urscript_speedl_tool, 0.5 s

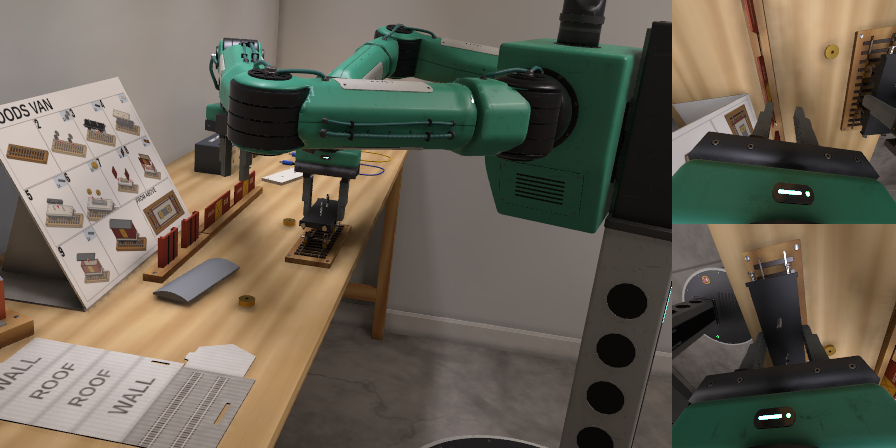R 11 397 1257, 0 100 0, -98 0 19, 52. L -161 351 1311, 0 100 1, 88 1 -47, 31. Base. Camera 463, 3 32 95, 100 -8 0

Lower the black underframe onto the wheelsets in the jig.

speedl(in_tool([0.002, 0.003, 0.008, 0.00, 0.00, 0.00]), a=5) # right
rq_move(148) # right
speedl(in_tool([0.000, 0.000, 0.000, 0.00, 0.00, 0.00]), a=5) # left
rq_move(184) # left
set_base([0.000, 0.000, 0.000])
